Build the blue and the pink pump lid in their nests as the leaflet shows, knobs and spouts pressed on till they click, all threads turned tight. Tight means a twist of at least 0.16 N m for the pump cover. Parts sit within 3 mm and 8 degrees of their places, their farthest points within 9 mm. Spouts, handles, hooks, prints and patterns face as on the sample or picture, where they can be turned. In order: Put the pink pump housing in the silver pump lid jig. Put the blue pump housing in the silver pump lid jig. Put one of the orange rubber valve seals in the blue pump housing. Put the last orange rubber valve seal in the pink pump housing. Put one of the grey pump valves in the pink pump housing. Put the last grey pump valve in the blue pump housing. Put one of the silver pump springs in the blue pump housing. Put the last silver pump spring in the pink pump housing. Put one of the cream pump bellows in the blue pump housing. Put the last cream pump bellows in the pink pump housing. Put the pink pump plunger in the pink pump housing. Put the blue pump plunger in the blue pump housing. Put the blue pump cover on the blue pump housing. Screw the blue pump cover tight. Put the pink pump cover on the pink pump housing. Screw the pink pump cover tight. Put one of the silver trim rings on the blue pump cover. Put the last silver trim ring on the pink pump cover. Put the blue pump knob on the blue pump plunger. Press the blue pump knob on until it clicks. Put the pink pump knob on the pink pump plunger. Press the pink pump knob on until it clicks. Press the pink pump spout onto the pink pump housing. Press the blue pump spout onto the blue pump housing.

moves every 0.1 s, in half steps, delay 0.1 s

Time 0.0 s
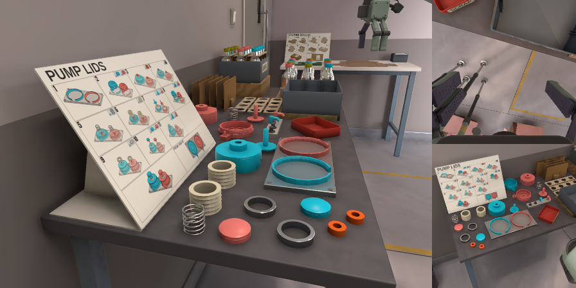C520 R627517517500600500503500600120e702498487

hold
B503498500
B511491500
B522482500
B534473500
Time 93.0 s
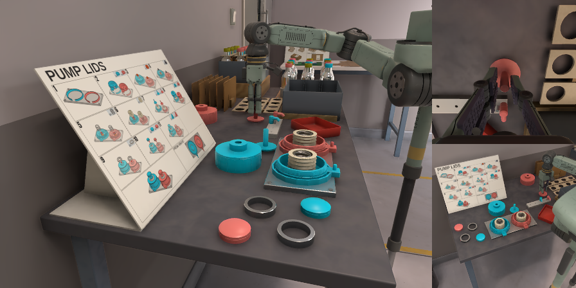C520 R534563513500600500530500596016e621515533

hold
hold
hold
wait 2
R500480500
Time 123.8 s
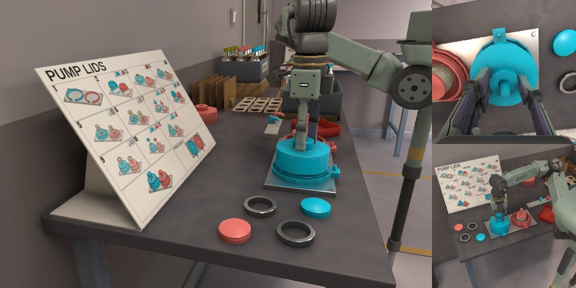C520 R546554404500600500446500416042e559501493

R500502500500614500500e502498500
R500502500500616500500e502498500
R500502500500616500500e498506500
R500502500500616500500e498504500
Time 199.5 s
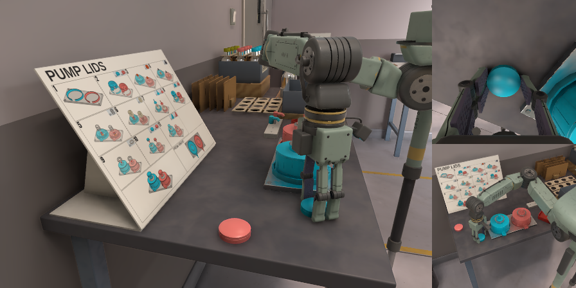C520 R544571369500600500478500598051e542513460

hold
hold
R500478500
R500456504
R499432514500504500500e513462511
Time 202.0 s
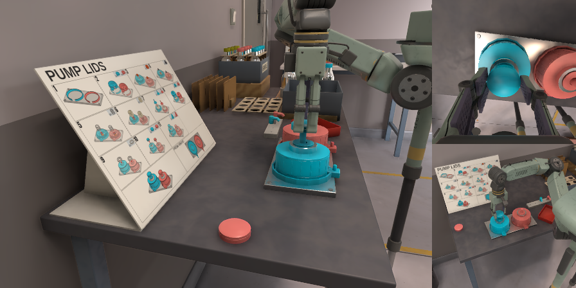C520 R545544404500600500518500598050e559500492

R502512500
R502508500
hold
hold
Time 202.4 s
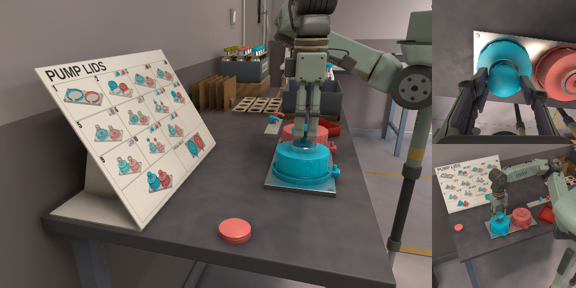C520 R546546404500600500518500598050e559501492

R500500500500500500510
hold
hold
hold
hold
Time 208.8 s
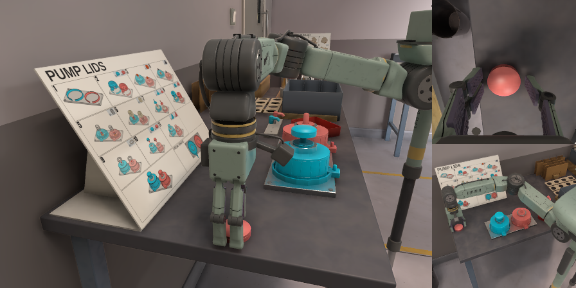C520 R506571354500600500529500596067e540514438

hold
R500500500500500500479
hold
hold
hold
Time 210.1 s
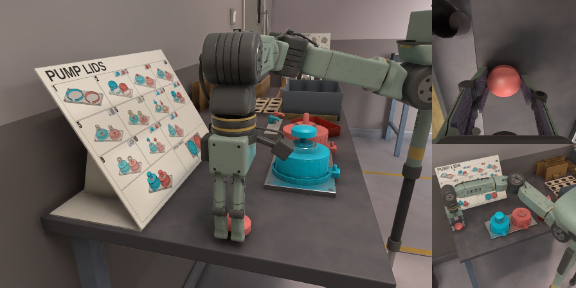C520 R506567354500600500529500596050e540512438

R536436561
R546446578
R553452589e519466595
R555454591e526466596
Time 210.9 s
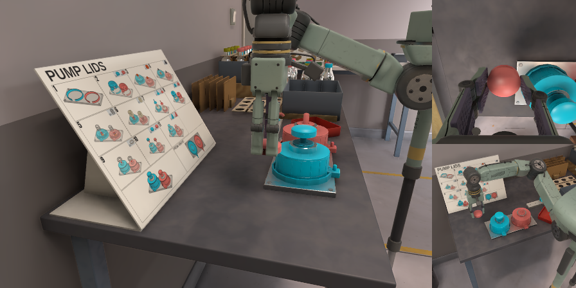C520 R524545384499600499529501596050e549498470

R557472593
R558486595
R558494599
R558496599e563512590
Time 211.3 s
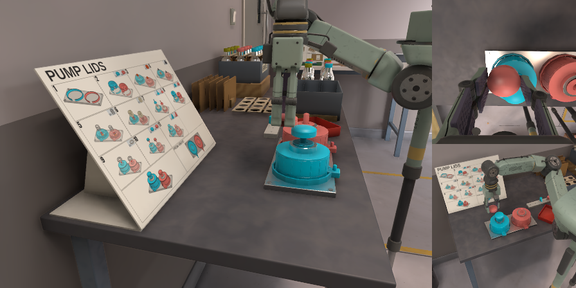C520 R536539404499600500529501596050e559497489

R560498599
R560500597
R553502591
R548502584e569528566
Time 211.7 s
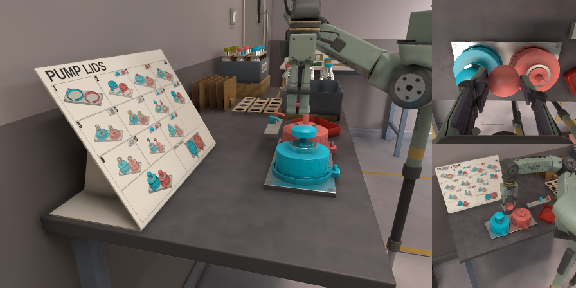C520 R548538423499600500529501596050e573500508

R536506561e565508548
R524512540e559490532
R512510521e538488516
hold
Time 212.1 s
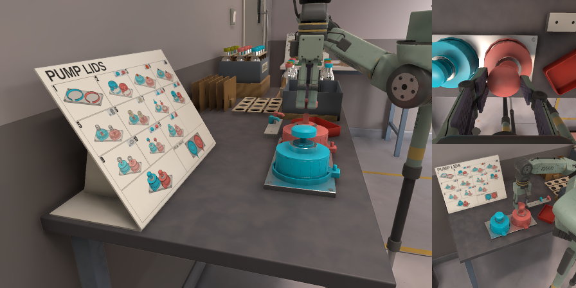C520 R556540437500600500529500596050e586503518

hold
hold
R500510500
R500520500
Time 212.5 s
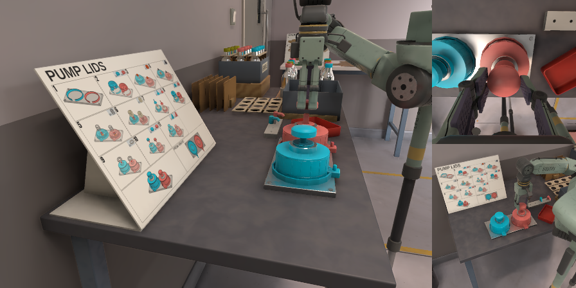C520 R556540438500600500529500596050e588502519

R500522500
R500518500
R500516500
R498514502
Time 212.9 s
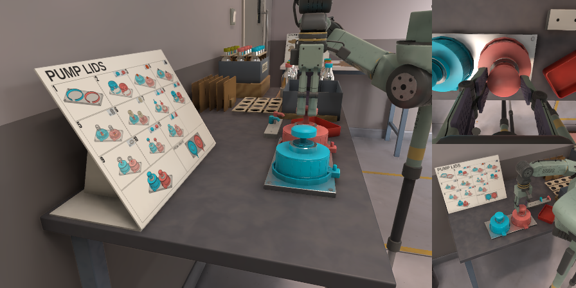C520 R556544438500600500529500596050e588504520

hold
R500502500
hold
hold
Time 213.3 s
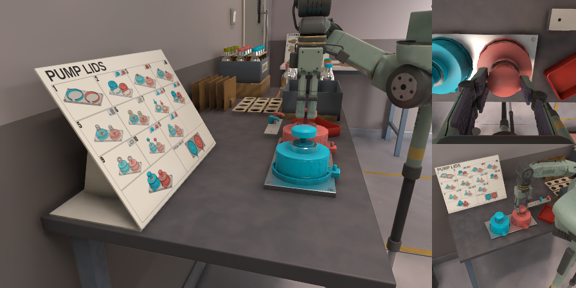C520 R556546438500600500529500596050e588505520

R500500500500500500510
hold
hold
hold
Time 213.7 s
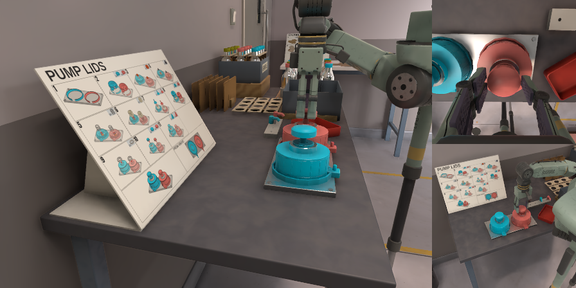C520 R556546438500600500529500596058e588505520

hold
R500492500
R500484500
R500480500
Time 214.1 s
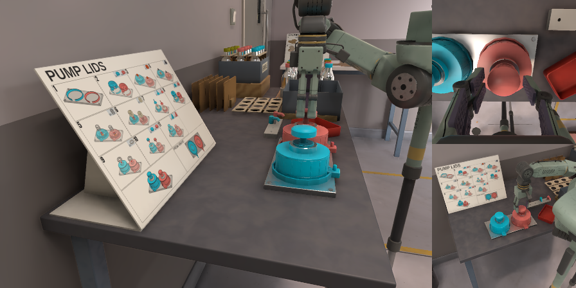C520 R556545438500600500529500596060e588505520

R500484500
R500490500
R500494500
hold
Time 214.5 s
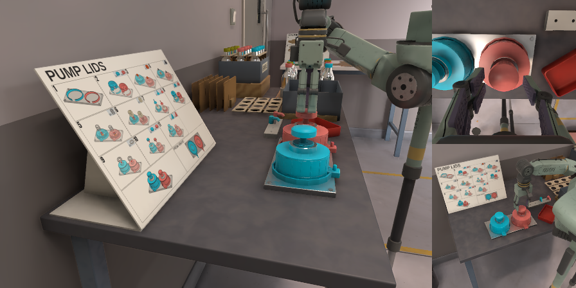C520 R556542438500600500529500596060e588504520

hold
R500500500500500500460
R500500500500500500460
R500500500500500500460
R500500500500500500461
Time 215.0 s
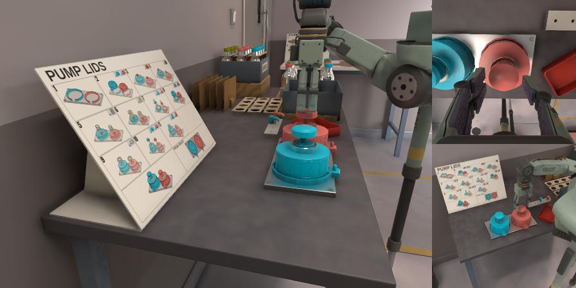C520 R556542438500600500529500596055e588504520

hold
hold
hold
hold
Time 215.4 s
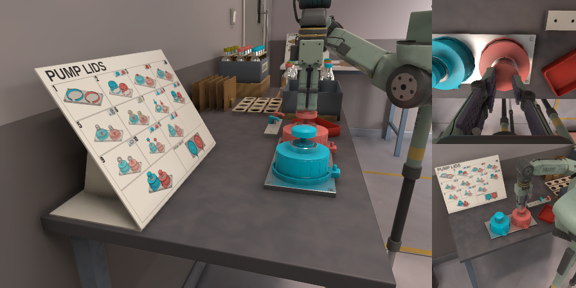C520 R556542438500600500529500596022e588504520

hold
R500502500
R500506500
R500508500
R500508500
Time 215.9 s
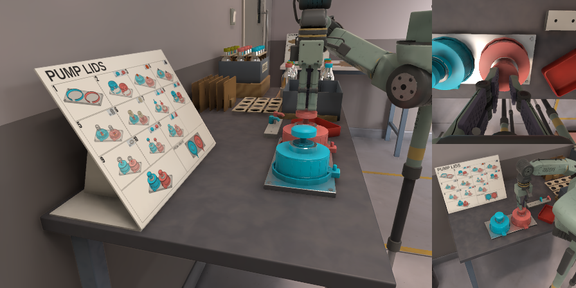C520 R556542438500600500529500596016e588504520

hold
hold
R500508500
R500514500
R500520500
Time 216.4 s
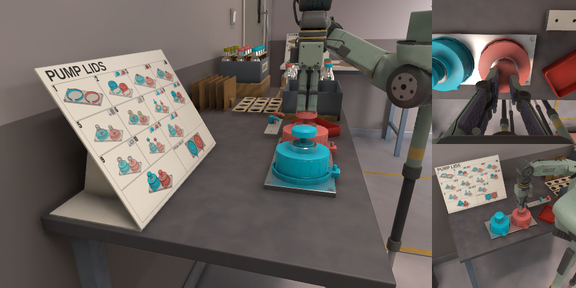C520 R556543438500600500529500596016e588504520

R500526500
R500530500
R500532500
hold
hold
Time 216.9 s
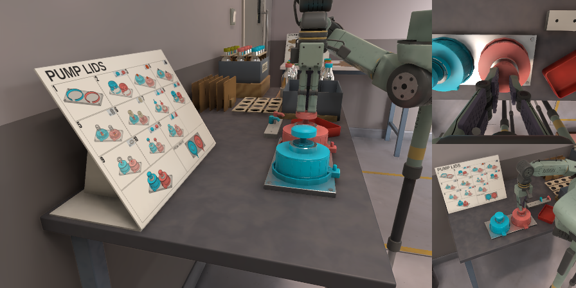C520 R556543438499600500529500596016e588505520

R500516500
R500498500
R500484500
R500472500
R500478500
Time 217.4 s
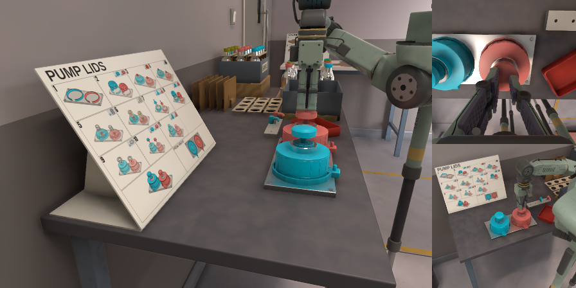C520 R556541438500600500529500596016e588504520

hold
hold
hold
B498500500
R500500500 B490499500
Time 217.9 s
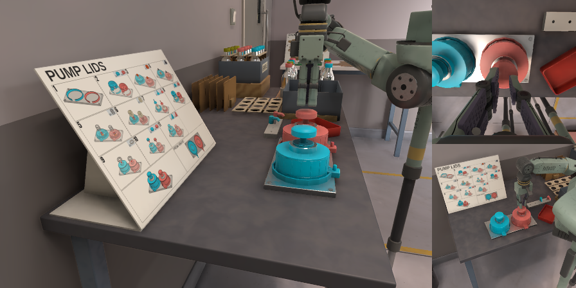C520 R556539438500600500529500596016e588503519

B475498500
B461496500
B454496500
B458496500
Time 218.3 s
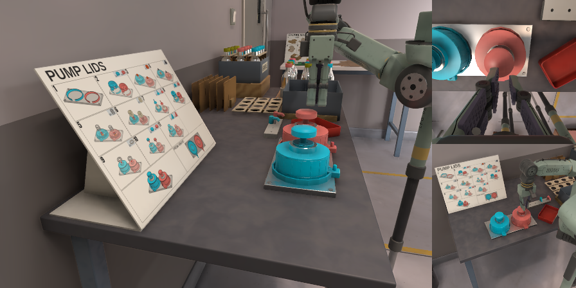C520 R565539439500600500529500596016e596503520

B474498500
hold
hold
hold
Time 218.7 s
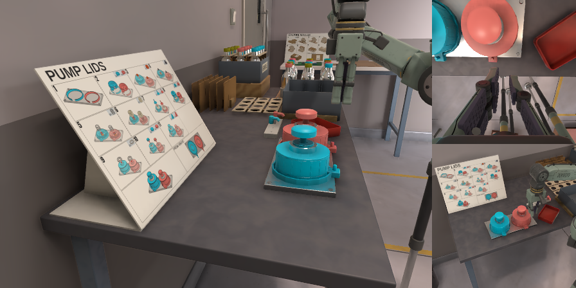C520 R578539439500600500529500596016e609503520

hold
hold
hold
R500478502
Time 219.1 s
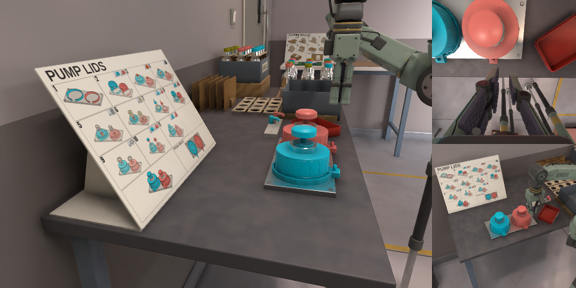C520 R576539439500600500529500596016e608503520

R499456506500500500514
R494454519
R487470535e521498510
R478496558e549498523
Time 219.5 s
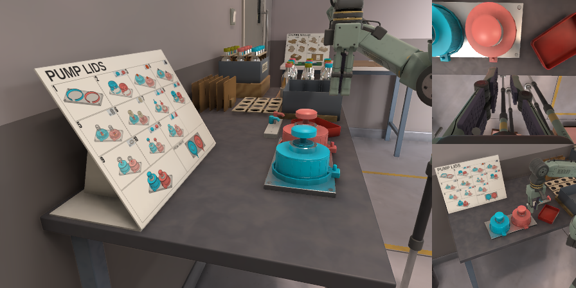C520 R576533441500600500529500596023e609501520

R473520577e563508532
R469536593e578510535
R465540598500498500500e569520531
R464542602e569510523
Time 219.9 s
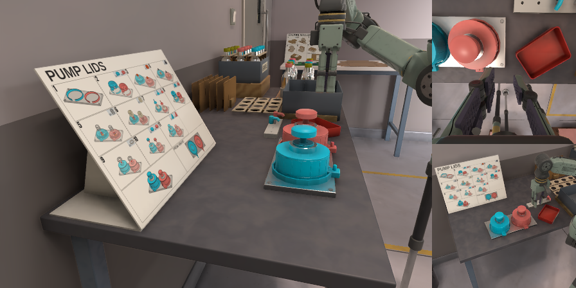C520 R571535456500600499529500596030e621502526

R464542602e556518521
R466542604e552510515
R464542602502498502500e541508510
R464542602e533516511
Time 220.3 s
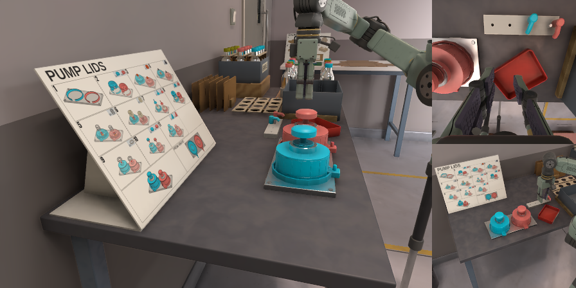C520 R564544477501600499528501596030e633506530

R466542600e519530512
R467542596e511532511
R470538583e505526508
R476534561
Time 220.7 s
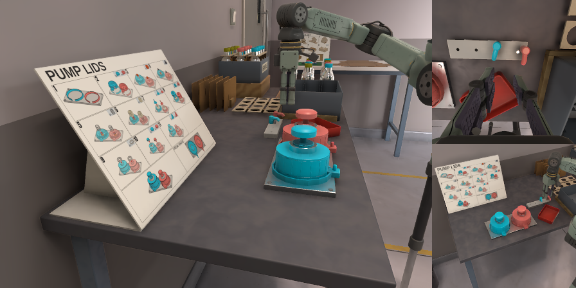C520 R557552498501600499527500596030e638511532

R484528540
R492518519
hold
hold
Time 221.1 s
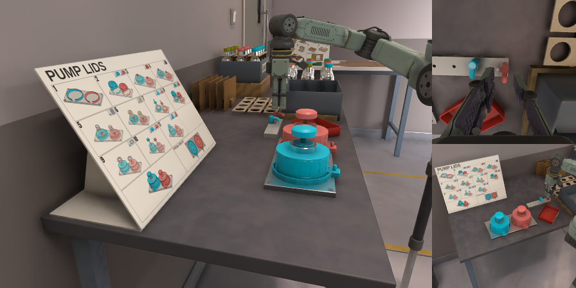C520 R553558507500600500528500596030e638515533

hold
hold
R500500500
R498500502
hold
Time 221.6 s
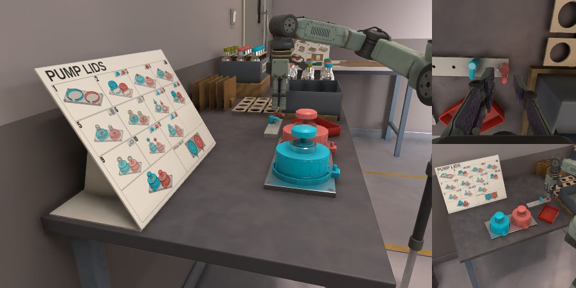C520 R553558507500600500527500596030e638514533

hold
hold
R500516500
R500530500500502500500
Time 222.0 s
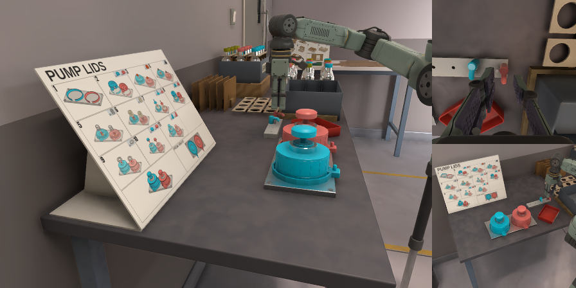C520 R553558507500600500527500596030e638515533

R500536500
R500530500
R500518500
hold
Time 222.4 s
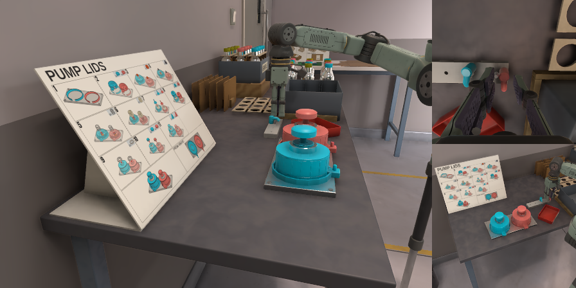C520 R553565507500600500528500596030e638518534

hold
R502500500500500500470
hold
R500500500
hold
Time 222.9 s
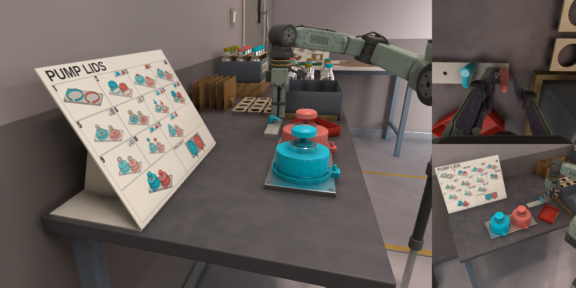C520 R553565507500600500528500596026e638519534

hold
hold
hold
hold
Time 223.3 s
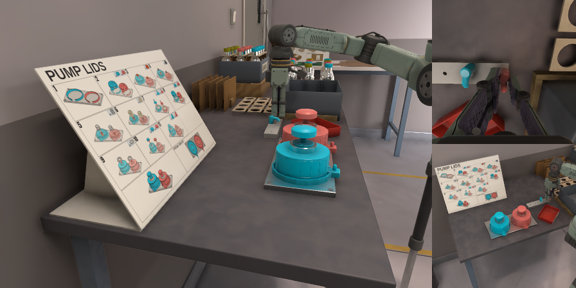C520 R553565507500600500528500596015e638519534

hold
hold
R500478498
R503456494e499472494
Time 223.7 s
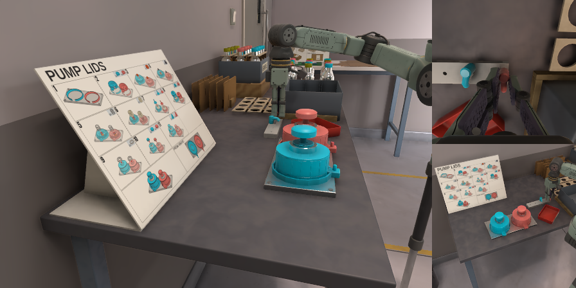C520 R553565507500600500528500596014e638519534

R510446481e503466494
R518450462e503468494
R528468439e504478496
R538484420e504482496
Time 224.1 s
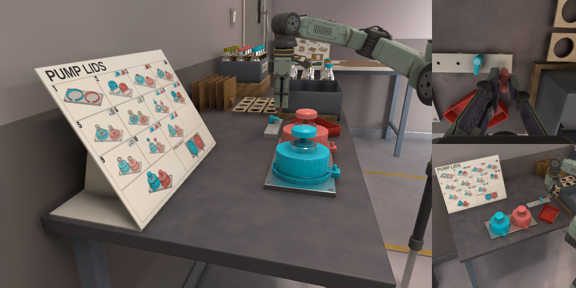C520 R555556503500600500528500596014e638513533

R545494405e504484496
R548496399e497482494
R548496397e491480493
R548496395e483476492
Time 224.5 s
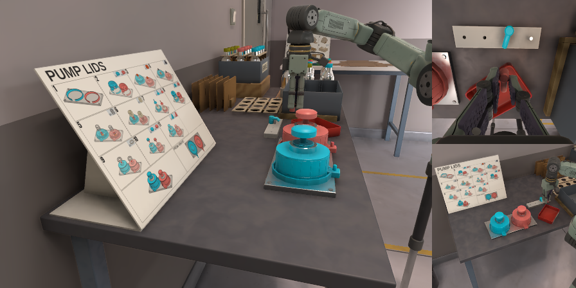C520 R563553485499600501528499596014e639509532

R548496397e477474488
R548496397e470470485
R545498405e468470483
R538500416e466472483
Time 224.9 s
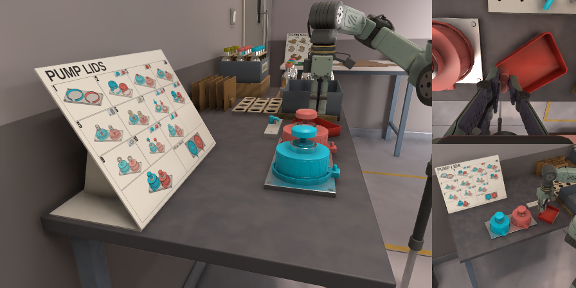C520 R574553464499600501528499596014e635503529

R528506437e469484487
R520510458e469504495
R510508477e478512500
R503504492e490510501
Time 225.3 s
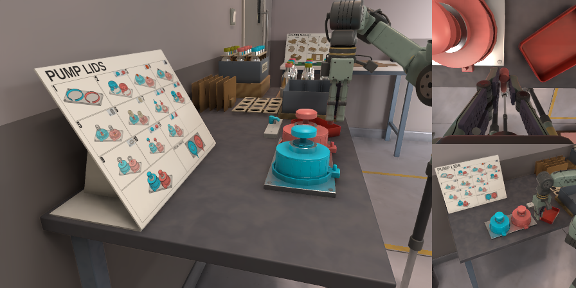C520 R580554450500600501528499596014e628499527

R500500498
hold
hold
hold
R494502480
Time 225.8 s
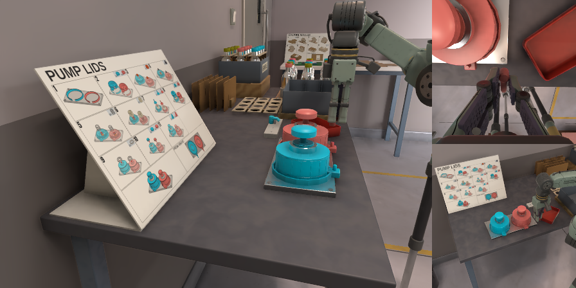C520 R580554449500600500528500596014e627500527

R486506457e442500482
R480508438e413506472
R479510430500502500500e410502465
R482512439e422510467
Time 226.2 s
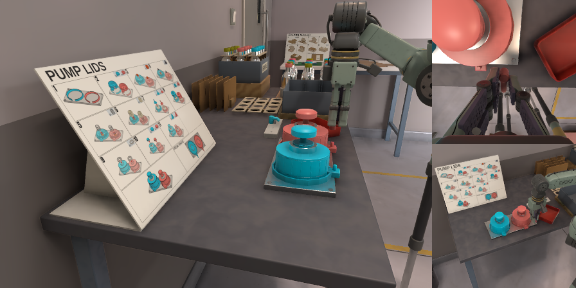C520 R578555442500600501528499596014e616500523

R488518457e438528478
R492522479
R497524490
R500522498
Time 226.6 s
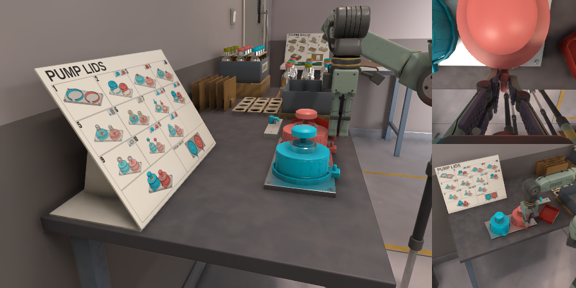C520 R575558432500600501529499596014e603504518

R500520500
R500512502
R500504500
hold
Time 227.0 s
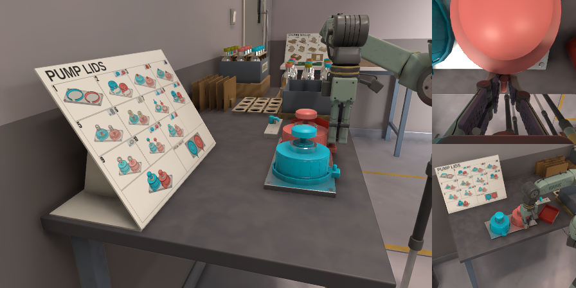C520 R575562432500600500529500596014e602505518

hold
R500506500
R500514500
R500520500
R500526500
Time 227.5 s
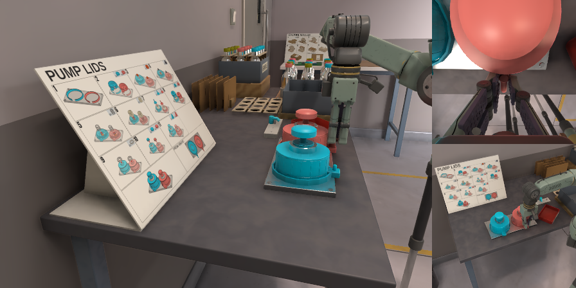C520 R575562432499600500529500596014e602505518

R500530500
R498534500
hold
hold
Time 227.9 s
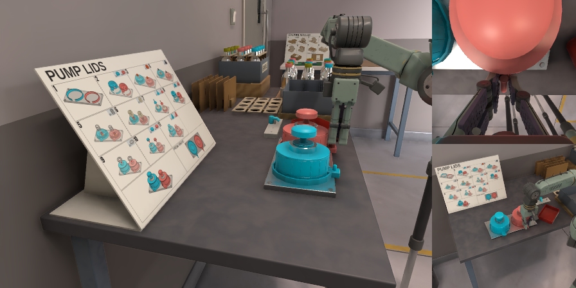C520 R575563432498600501530500596014e602505518

R498524500
R498514500
R498506500
R500500500
R500496500
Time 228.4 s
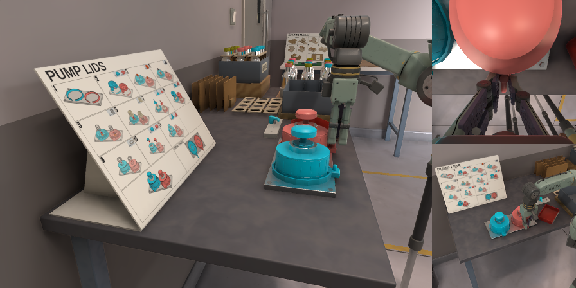C520 R575563432499600500529500596014e602506518

R500492500
hold
hold
hold
